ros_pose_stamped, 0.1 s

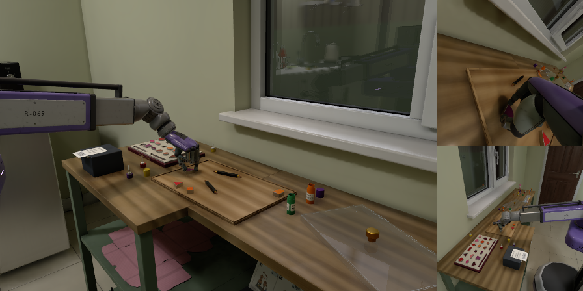R 663 229 26, 2 -2 -100, 77 -64 3, 6, tips 15 31 122, 15 69 123, 6 35 83, -9 30 75, -18 32 67. Base. Camera 307 -787 429, 40 87 -29, 90 -43 -3
pose: {position: {x: 0.6628, y: 0.2295, z: 0.0260}, orientation: {x: 0.906, y: 0.422, z: 0.007, w: 0.013}}
gripper: {position: 0.0058}
thumb: {thumb_x: 0.0150, thumb_y: 0.0311, thumb_z: 0.1218}
index: {index_x: 0.0152, index_y: 0.0692, index_z: 0.1226}
middle: {middle_x: 0.0063, middle_y: 0.0346, middle_z: 0.0830}
ring: {ring_x: -0.0085, ring_y: 0.0305, ring_z: 0.0749}
little: {little_x: -0.0181, little_y: 0.0317, little_z: 0.0671}
base: {forward: 0.0000, left: 0.0000, turn_left: 0.000}

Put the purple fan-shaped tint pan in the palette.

pose: {position: {x: 0.6626, y: 0.2294, z: 0.0275}, orientation: {x: 0.906, y: 0.422, z: 0.007, w: 0.013}}
gripper: {position: 0.0000}
thumb: {thumb_x: 0.0152, thumb_y: 0.0344, thumb_z: 0.1211}
index: {index_x: 0.0155, index_y: 0.0654, index_z: 0.1220}
middle: {middle_x: 0.0063, middle_y: 0.0344, middle_z: 0.0805}
ring: {ring_x: -0.0086, ring_y: 0.0297, ring_z: 0.0719}
little: {little_x: -0.0171, little_y: 0.0318, little_z: 0.0657}
